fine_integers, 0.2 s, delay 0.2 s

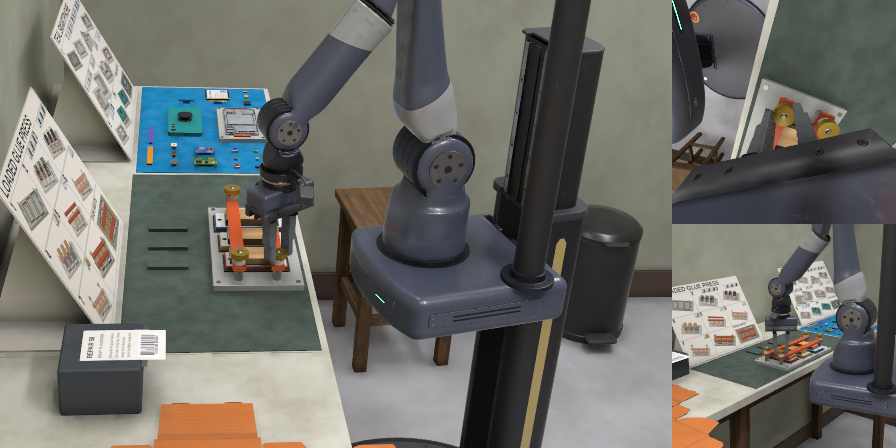R 325 -9 66, -1 1 -100, 91 41 -1, 27. Base. Camera 871 1489 900, -36 -82 -44, -93 36 7
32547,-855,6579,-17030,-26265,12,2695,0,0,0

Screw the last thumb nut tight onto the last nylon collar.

32656,-781,6554,-26613,-16687,146,1592,0,9,0
